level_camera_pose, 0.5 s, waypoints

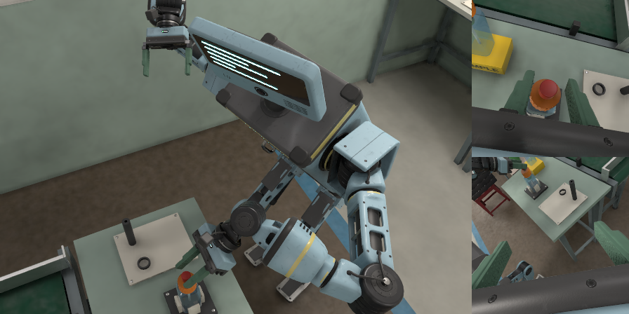R -184 743 993, -1 60 -80, -99 13 11, 110. L -105 939 475, -69 64 -32, -43 -1 90, 42. Base. Camera 1109, 1 74 67, 100 -1 0
R454686498499560420401513511110 L474735369431564468457499590042 B500500500

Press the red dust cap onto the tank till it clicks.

L477712370431565468457499590042 B499500500
